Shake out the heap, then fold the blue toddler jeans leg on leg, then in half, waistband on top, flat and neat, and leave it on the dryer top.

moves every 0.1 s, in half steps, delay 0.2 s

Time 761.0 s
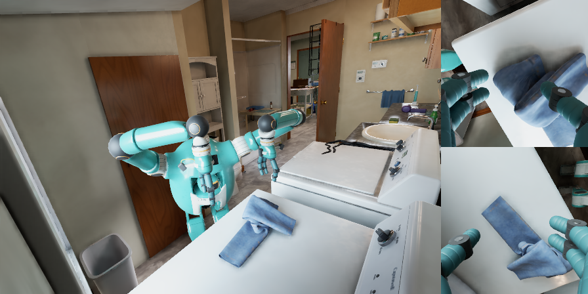C520 R479595398503600493473507596078t500452645i512547647m488547647e405550419 L539611450500600500540500408059t500539645i512463646m488463646e589563505

R508498504498472501500 L503520487500468500500
R508498504500476500500 L502520490499472498500
R507496502500480500500 L502516490497478500500
R506498500498482501500 L502512493500482500500
R506498500497486500500 L502508496500486500500
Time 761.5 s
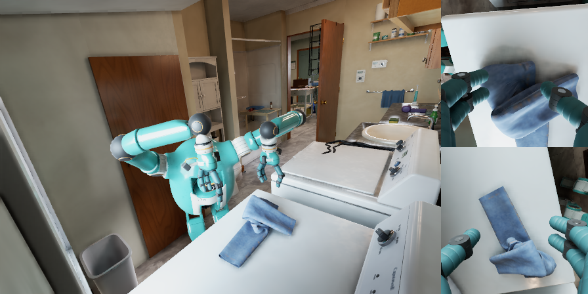C520 R481594399505600493449508586078t500452645i512547647m488547647e407552419 L540616446501600500565500424059t500539645i512463646m488463646e589563503

R504498502500490500500 L502508496500490500500
L500504497500494500500
hold
hold
hold
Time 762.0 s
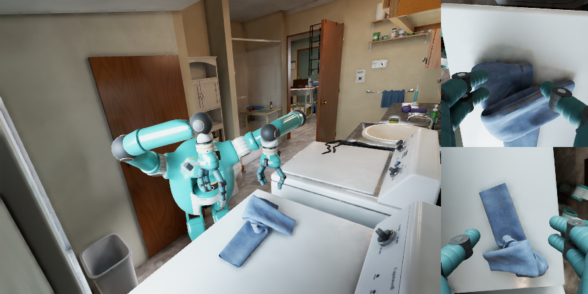C520 R482593399505600493441508580078t500452645i512547647m488547647e408552418 L540618445500600500572500431059t500539645i512463646m488463646e589564502

L502506496501500502500t500498500i500502500m500502500
L502512490503500503500t500490498i500507499m500507499
L503520485504500505500t500497500i500502500m500502500
L503524479505500506500t500489498i500509499m500509499
L503528479506500508500t500502501i500499501m500499501
L501528483506500508500
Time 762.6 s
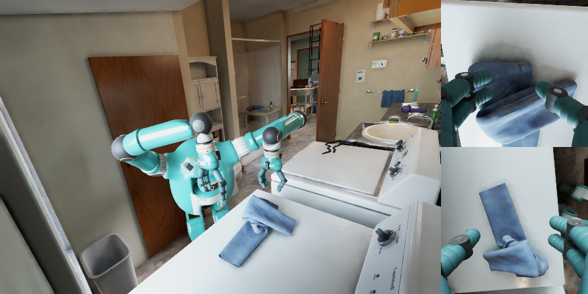C520 R482593399505600493441508580078t500452645i512547647m488547647e408552418 L541621443498600502572503431049t500533645i512467646m488467646e589564501

L501530486505500506500
L501530489505500506500
L501530492504500505500
L498532494503500503500
L497532497501500502500
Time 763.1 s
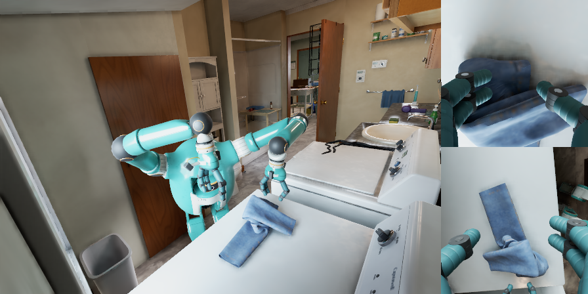C520 R482593399505600493441508580078t500452645i512547647m488547647e408552418 L541629439491599508572512432051t500534645i512466647m488466647e589567496

L497530497
L499524498e498500494
L499518498
hold
hold
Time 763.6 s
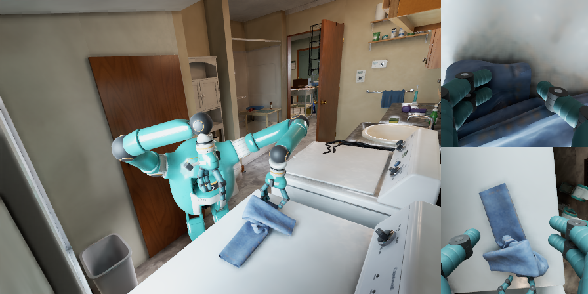C520 R482593399505600493441508580078t500452645i512547647m488547647e408552418 L541637438490599509572514432051t500534645i512466647m488466647e589569494

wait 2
L500504500
L500508500
L501510502
L501510502
L500510500
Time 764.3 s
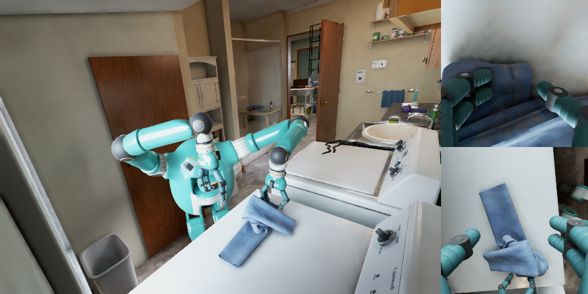C520 R482593399505600493441508580078t500452645i512547647m488547647e408552418 L540638437490599509572513432051t500534645i512466647m488466647e589569493

L500510500
L500510500
L500510500
L500510500
L500512500
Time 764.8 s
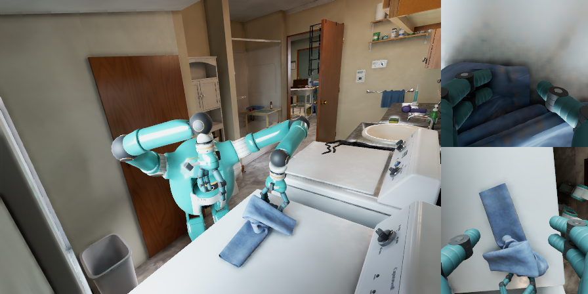C520 R482593399505600493441508580078t500452645i512547647m488547647e408552418 L541641438490599509572514432051t500534645i512466647m488466647e589570493

L500512500
L500510500
L500510500
L500500500
hold
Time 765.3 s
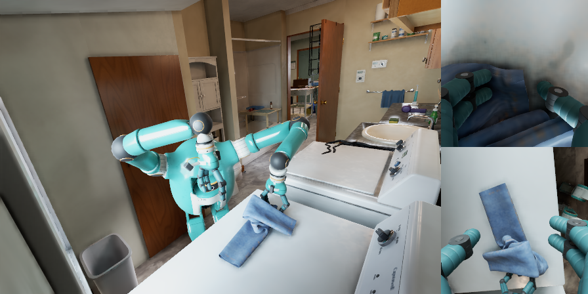C520 R482593399505600493441508580078t500452645i512547647m488547647e408552418 L541644438490599509572514432051t500534645i512466647m488466647e589571492

hold
hold
hold
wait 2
L498504501499502498500
L498506501496502495500t500501500
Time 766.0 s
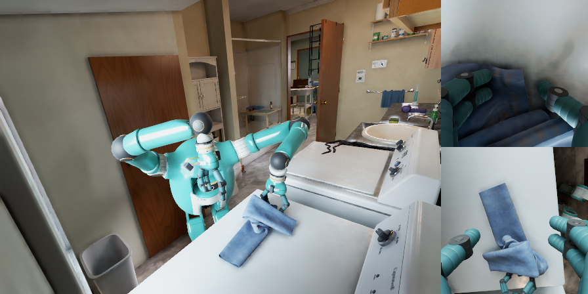C520 R482593399505600493441508580078t500452645i512547647m488547647e408552418 L541644438490599509572514432051t500535645i512466647m488466647e589571492

L498508501495500494500
L498506501495500494500
L498506501496500495500
L498504501497500497500
hold
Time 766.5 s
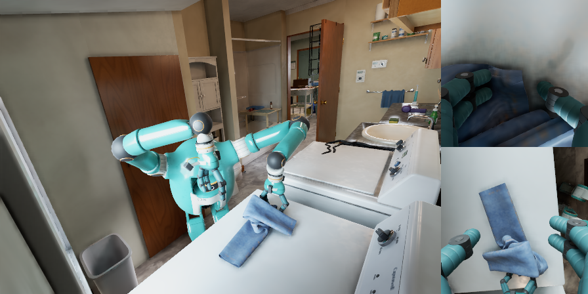C520 R482593399505600493441508580078t500452645i512547647m488547647e408552418 L540645438495600505572507431051t500534645i512466647m488466647e589570492

L500506500499500498500t500501501
Lm500500499
Li500500499
hold
L500504500501500502500
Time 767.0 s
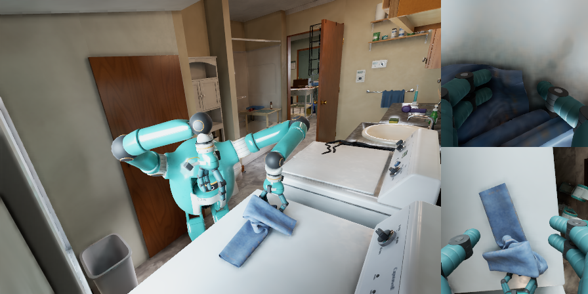C520 R482593399505600493441508580078t500452645i512547647m488547647e408552418 L540645438497600503572505431051t500534646i512466646m488466646e589570493

Li500501500
Lt500497500i500503500m500503500
L500506500499500498500t500495500i500504501m500504501
L498506501497500497500i500504501
Lt500495500i500504501m500504501
L501504502499500498500t500494500i500505500m500505500
L503504500497500497500t500494500i500505500m500505500
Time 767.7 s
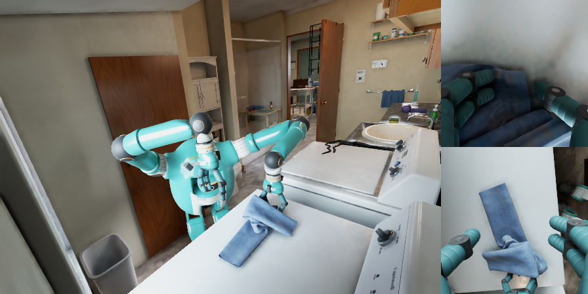C520 R482593399505600493441508580078t500452645i512547647m488547647e408552418 L540645438498600502572503431044t500531646i512469647m488469647e589570493

Lt500494500i500505500m500505500
Lt500494500i500505500m500505500
Lt500494500i500505500m500505500
Lt500494500i500505500m500505500
L502506499t500494500i500505500m500505500
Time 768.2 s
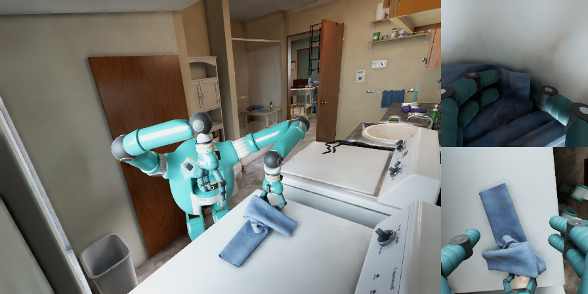C520 R482593399505600493441508580078t500452645i512547647m488547647e408552418 L540645438499600501572502431031t500523646i512475647m488475647e589570493

Lt500494500i500505500m500505500
Lt500494499i500504500m500505500
Lt500494499i500504500
Lt500494499i500504500m500505500
Lt500495500i500504500
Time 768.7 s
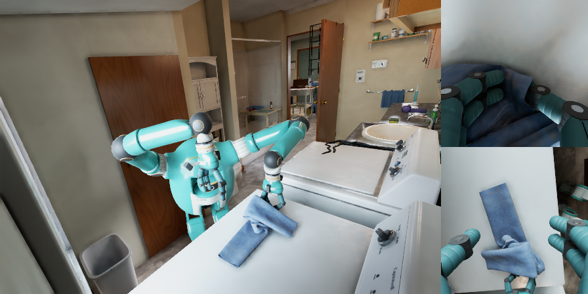C520 R482593399505600493441508580078t500452645i512547647m488547647e408552418 L540645438499600501572502431018t500515646i512481646m488480646e589570493

L501506502t500495500i500504500m500505500
Lt500495500i500504500m500505500
Lt500495500i500504500
Lt500494499i500504500m500505500
Lt500494499i500504500m500505500
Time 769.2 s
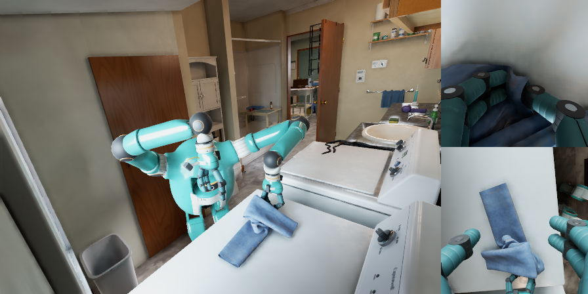C520 R482593399505600493441508580078t500452645i512547647m488547647e408552418 L540645438499600501572502431008t500509646i512484646m488484647e589570493

Lt500493499i500505500m500505500
Lt500496499m500505500
Lt500499499i500505500m500501500
Lt500494498i500503499m500504499
Lt500484492i500510496m500511496
Lt500475486i500517492m500518492
Lt500473482i500520490m500521490
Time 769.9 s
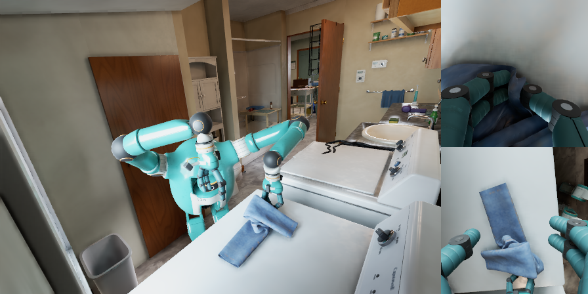C520 R482593399505600493441508580078t500452645i512547647m488547647e408552418 L540645438499600501572502431002t500507646i512488647m488487647e589570493

Lt500474483i500519491
Lm500519491
hold
R500494500 L503500500
R500476503497500500500e500496497 L503482500499500498500e508510504
R500456506e502484499 L500460500e511506507
R500440506497500500500e505468509 L500444500497500500500e505490509
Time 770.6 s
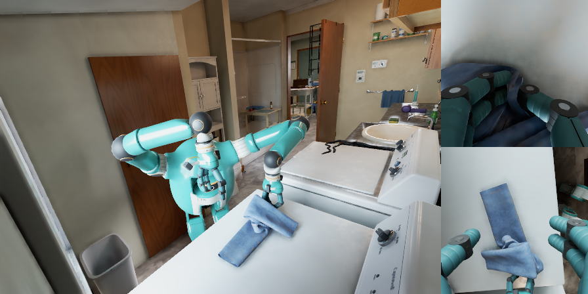C520 R482592399505600493441509580078t500452645i512547647m488547647e408552418 L540644438499600501572501431000t500503645i512489646m488490646e589570493

R498440504499500498500e504464515 L500440500497500500500e502486512
R500452503e507466518 L501450502499500498500e498484510
R500464500500500500500e508470519 L501464502e494484508
R502476496501500502500e510478521 L500474500e491492505
R504490492503500500500e514484523 L500488497503500500500e488502505
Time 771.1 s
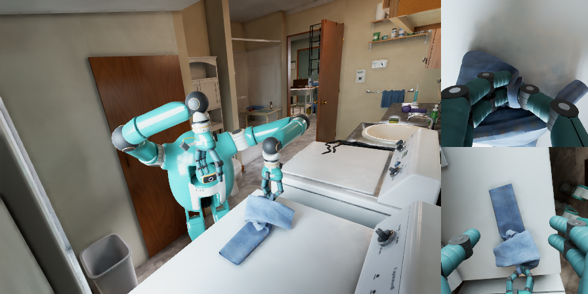C520 R482577400506599491441511580078t500452645i512547647m488547647e410544421 L540629438500600498572499431000t500503645i512489646m488490646e590568495

R504512489504500502500e512504508 L500508500506500500500e493520498
R502516493 L500512500504500502500
hold
R500490500
hold
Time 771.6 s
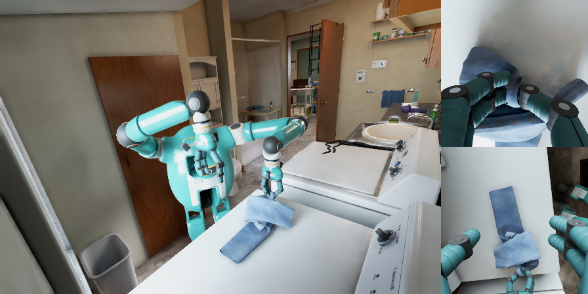C520 R482577399504600494441508581078t500452645i512547647m488547647e413542425 L540629438499600502572502431000t500503645i512489646m488490646e588570496

R500498503500500500500
hold
hold
hold
R498496501
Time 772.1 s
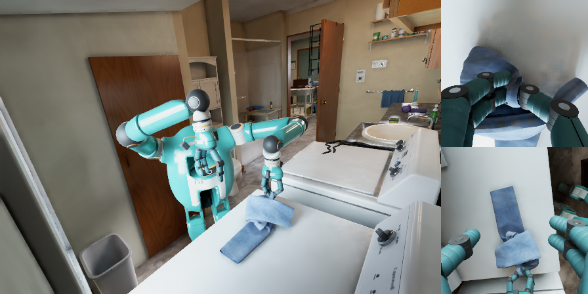C520 R482576399505600493441508580078t500452645i512547647m488547647e412542425 L540628438499600501572502431000t500503645i512489646m488490646e589570496

hold
hold
hold
hold
hold
L500492500
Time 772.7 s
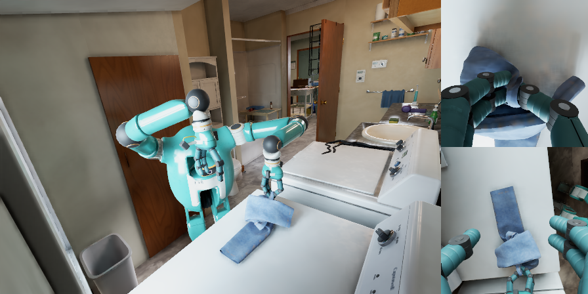C520 R482576399505600493441508580078t500452645i512547647m488547647e412542425 L540628438499600501572502431000t500503645i512489646m488490646e589569496

L500486500
L499478498499500498500
L499472498
L499466498497502497500
L499460498
L497452500496502498500
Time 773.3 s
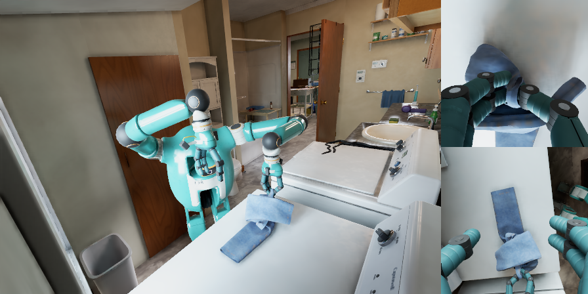C520 R482576399505600493441508580078t500452645i512547647m488547647e412542425 L540624438500600501572501431000t500503645i512489646m488490646e588568496

L497448500496500498500
L499444498496500495500
L497442497496502495500
L496442498497502497500
L496442498497502497500
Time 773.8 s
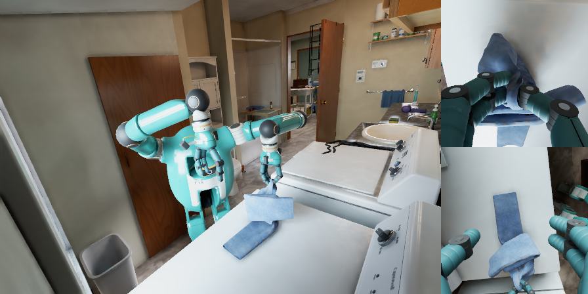C520 R482576399505600493441508580078t500452645i512547647m488547647e412542425 L540611437502600497571496430000t500503645i512489646m488490646e587563496

L497442497497502497500
L497442497496502495500
L496442498493502495500
L495442497493504495500e488468502
L495442497493506495500e484456506
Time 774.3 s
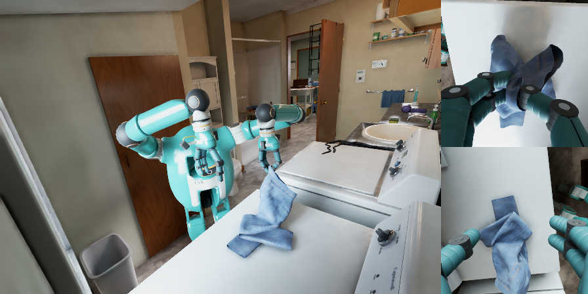C520 R482576399505600493441508580078t500452645i512547647m488547647e412542425 L539595437506600494570492429000t500503645i512489646m488490646e584557494

L496442498492506494500e486460509
L496442498492506494500e485458510
L496442498492506494500e481456508
L497442497492506494500e483458514
L495440497492506494500e482462510
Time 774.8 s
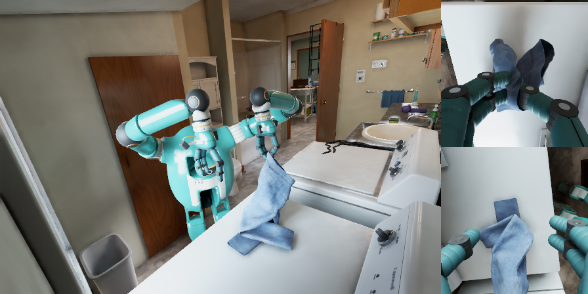C520 R482576399505600493441508580078t500452645i512547647m488547647e412542425 L538580436510599487565483426000t500503645i512489646m488490646e581546496

L495442497492506494500e481466505
R500502500 L496444495492508494500e481466508
L496440495491508495500e479460515
L495442497492506494500e479462515
L495444497492506494500e479466510
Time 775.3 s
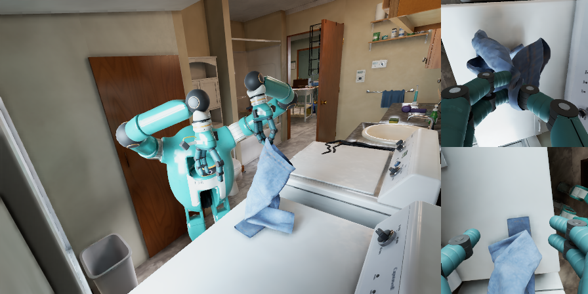C520 R482576399505600493441508580078t500452645i512547647m488547647e412542425 L537564435515597479559474424000t500503645i512489646m488490646e576536498

L495442497491506492500e477464514
L495444497492506494500e478468511
Re500498503 L495444497492506494500e477470514
L496454495493506495500e479474512
L496460495493504495500e482480507
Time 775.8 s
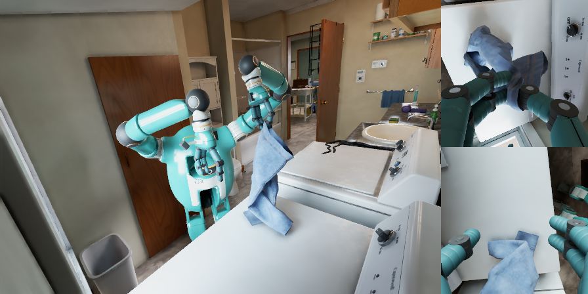C520 R482575399505600493441509580078t500452645i512547647m488547647e412541425 L535548434519594470553465423000t500503645i512489646m488490646e569526502

L497464497495504497500e486486502
L497464500495504497500
L497478500496502498500
L497484500496502498500
L499490498
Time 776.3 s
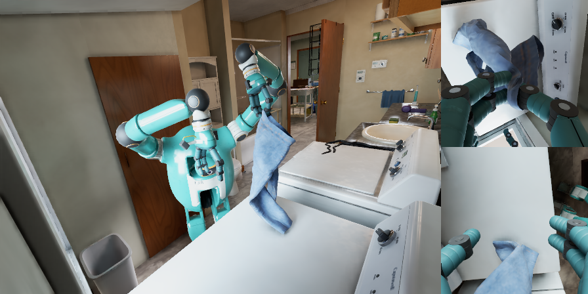C520 R482576399505600493441509580078t500452645i512547647m488547647e412542425 L535537433521591465548459423000t500503645i512489646m488490646e565521503

L500496500
hold
hold
hold
hold
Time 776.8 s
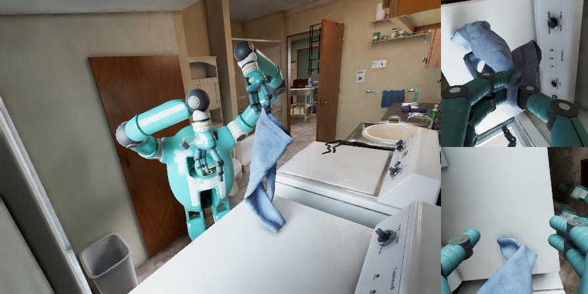C520 R482576399505600493441508580078t500452645i512547647m488547647e412542425 L534535433522590463547457423000t500503645i512489646m488490646e564521503

hold
hold
hold
hold
hold
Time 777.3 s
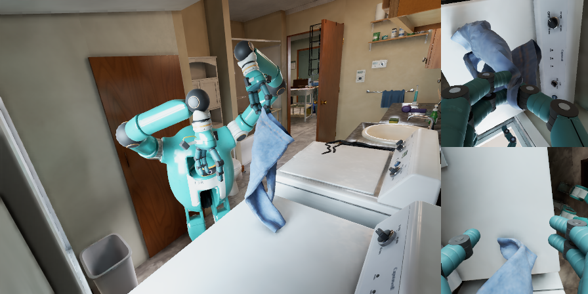C520 R482576399505600493441508580078t500452645i512547647m488547647e412542425 L534535433522590463547457423000t500503645i512489646m488490646e564521503

hold
hold
hold
hold
hold
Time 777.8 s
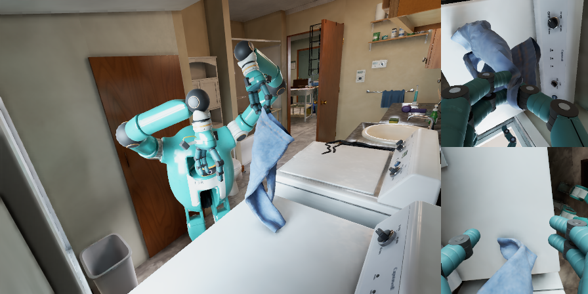C520 R482576399505600493441508580078t500452645i512547647m488547647e412542425 L534535433522590463547457423000t500503645i512489646m488490646e564521503

hold
hold
hold
hold
R500498500502500499500 L500496500500502500500
R501496502503500497500 L498494501500506500500
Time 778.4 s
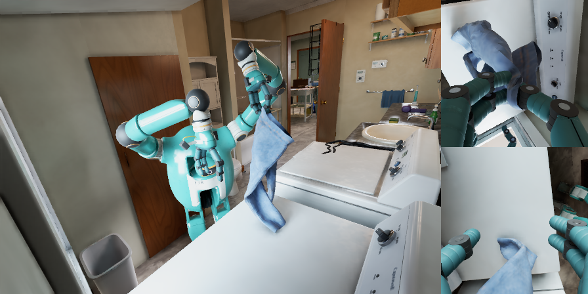C520 R482576399505600493441508580078t500452645i512547647m488547647e412542425 L534535433522590463547457423000t500503645i512489646m488490646e564521503

R500492503503500495500 L497494503500508500500
R500490503503500495500 L497492503500510500500
R500488503505500493500 L496490501499514498500
R500486503505500493500 L496488501499516498500
R500486503506500492500 L497488503498518501500
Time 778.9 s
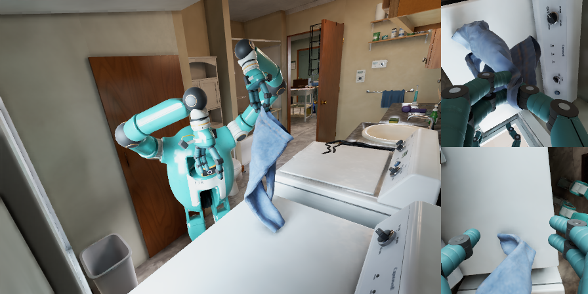C520 R482574399508600496442508581078t500452645i512547647m488547647e411542424 L534534433519590462541457420000t500503645i512489646m488490646e564521503

R500484503508500491500 L495486504498520501500
R501480504509500489500 L495484504497524500500
R501478504508500488500 L494482502497526500500
R501478504510500487500 L494484502499526498500
R501478504511500488500 L495486504499526498500
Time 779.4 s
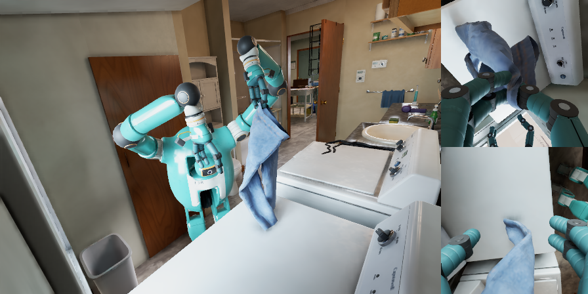C520 R483569400517598503442508581078t500452645i512547647m488547647e410542424 L532530434512589457525455414000t500503645i512489646m488490646e566522505

R501478504511500488500 L495486504497526500500
R500480506510500487500 L495488504497526500500
R500480506510500487500 L495490504497526500500
R500478506509500489500 L494492502500526500500
R502478506509500489500 L496494501500528500500
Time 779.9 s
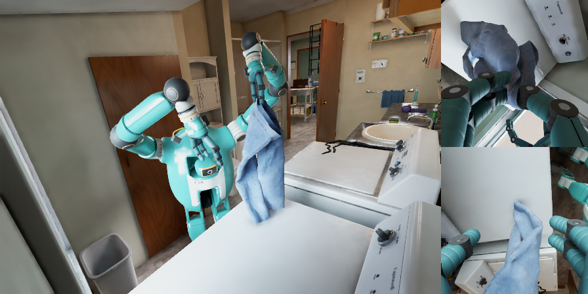C520 R483563402529595512443507582078t500452645i512547647m488547647e407542424 L531526434501589453503453412000t500503645i512489646m488490646e567523505

R502478506510500487500 L497496503498528501500
R501478504510500487500 L498496504498526501500
R501478504510500487500 L497496503500526500500
R501478504511500488500 L496496501500526500500
R501480504511500488500 L496496501500526500500e504504505
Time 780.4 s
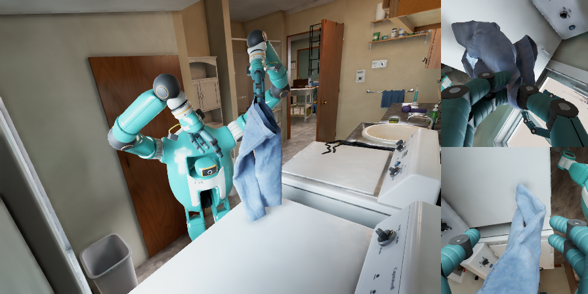C520 R484557404539590520444506583078t500452645i512547647m488547647e405543423 L530525435489588454481453414000t500503645i512489646m488490646e570525505

R501478507510500487500 L497498503498528501500
R500478506510500487500 L497496503500528503500
R501480504511500488500 L498498501501526502500
R501480504511500488500 L497498500500526500500
R501478504510500487500 L496496501500526500500
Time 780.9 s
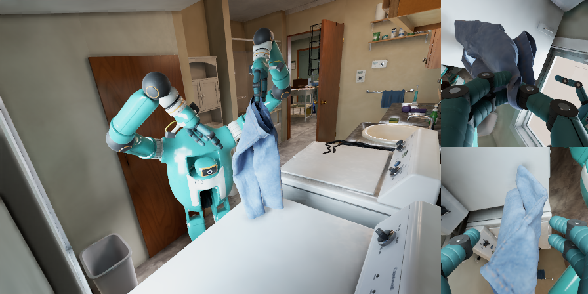C520 R484551405550582528445505583078t500452645i512547647m488547647e403544423 L528524436477588458460452422000t500503645i512489646m488490646e571526505

R502478506510500487500 L497496503500526500500
R501480507508502488500 L497498503498528501500
R500480506509500489500 L498498501498526501500
R501478504511500488500 L498498501500526500500
R502478506510500487500 L496498501500528500500
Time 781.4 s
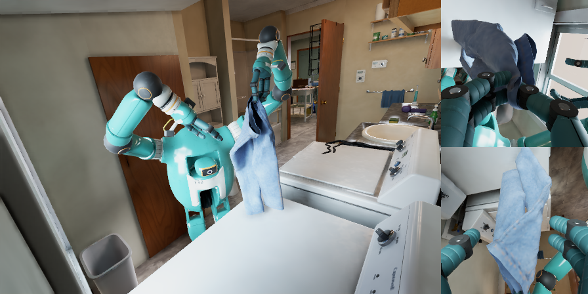C520 R485545407559573535446504584078t500452645i512547647m488547647e402546422 L527524436467587464442451435000t500503645i512489646m488490646e571528502

R500478506510500487500 L497498500500528500500
R500480506510500487500 L497498500500526500500
R501480504510500487500 L498498501500526503500
R502480506511500488500 L498498501500526503500
R503482503509500489500 L498500501500524500500
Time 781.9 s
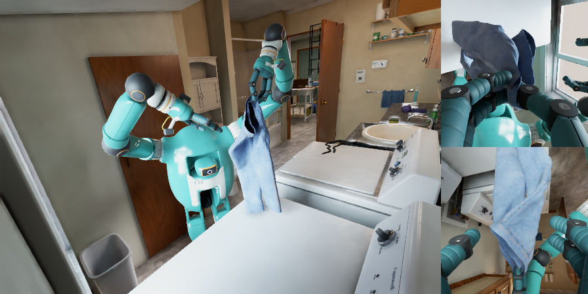C520 R485539408567562541446502584078t500452645i512547647m488547647e400548421 L526523436459587473427451452000t500503645i512489646m488490646e570529498

R501484504508500491500 L498498501500520500500
R501484504506500492500 L498498501500518500500
R501486504506500492500 L497500500500518500500
R501490504506500492500 L500500500500514500500
R500492503505500493500 L500500500500512500500
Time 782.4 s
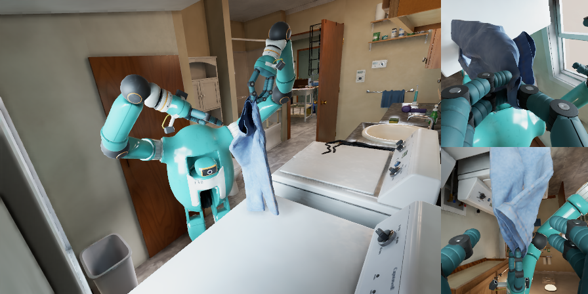C520 R486534410572552546446500584078t500452645i512547647m488547647e399549421 L526523437454587482419450468000t500503645i512489646m488490646e568530494

R500492500 L500498500500510500500
R501494502502500496500 L500498500500506500500e496496501
Le498494507
hold
hold
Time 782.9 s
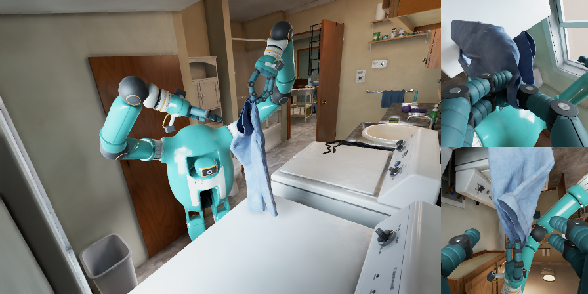C520 R486532410575547547446500584078t500452645i512547647m488547647e398550420 L526523437452587486417450475000t500503645i512489646m488490646e567530492

L500500500
hold
hold
hold
hold
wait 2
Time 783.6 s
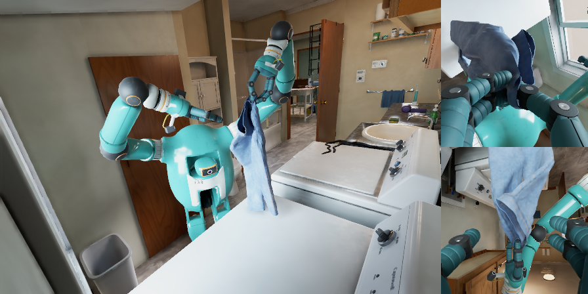C520 R486532410575547547446500584078t500452645i512547647m488547647e398551420 L526523437452587486417450475000t500503645i512489646m488490646e567529493

R502500499500498500500t500506500i500495500m500495500
R502500496497496500500
R505500496496494498500i500495500m500495500
R506500495495492497500t500505500i500495500m500495500
R509502495495490497500t500504500i500495500m500495500
R510502494492490496500i500497500m500497500
R515504496492488496500t500511499i500491499m500491499
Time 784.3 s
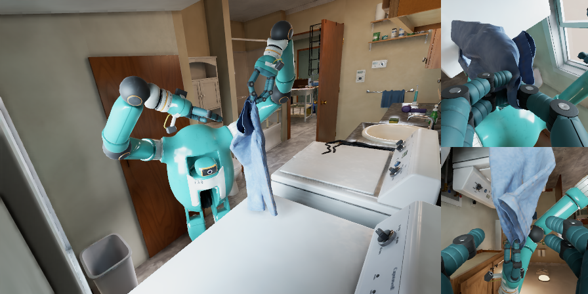C520 R487532409573547549443503582067t500458645i512542647m488542647e401550420 L526523437452587486417450475000t500503645i512489646m488490646e567529493

R516504497491486495500t500504500i500497500m500497500
R517506499491486495500t500499500i500499500m500499500
R518508500491486495500
R518510503491486495500i500502500m500502500
R518510506491488495500
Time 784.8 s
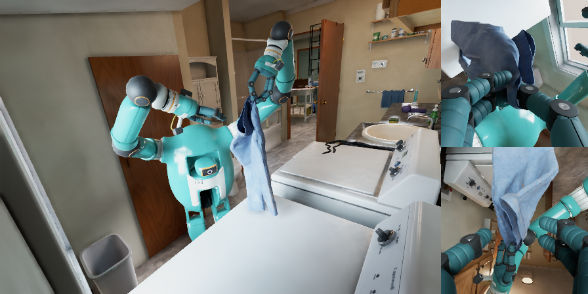C520 R491533408569548554434512574054t500465645i512536646m488536646e410549421 L526523437452587486417450475000t500503645i512489646m488490646e567529493

R519510507491488495500
R522510508492486496500
R523510509492486496500
R522512510491486495500
R522512510491486495500
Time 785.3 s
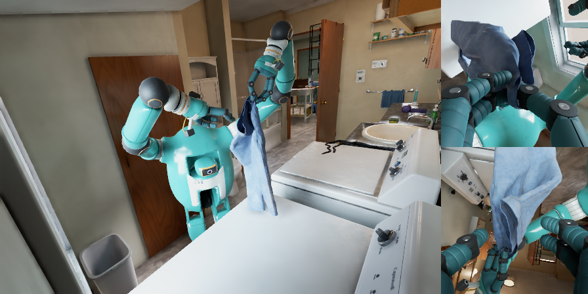C520 R496536410564550559425521563059t500461645i512537646m488537646e418548423 L526523437452587486417450475000t500503645i512489646m488490646e567529493

R522512510491486495500
R524514514491486495500
R524516514491488495500
R526516515492488496500
R524518519496490498500
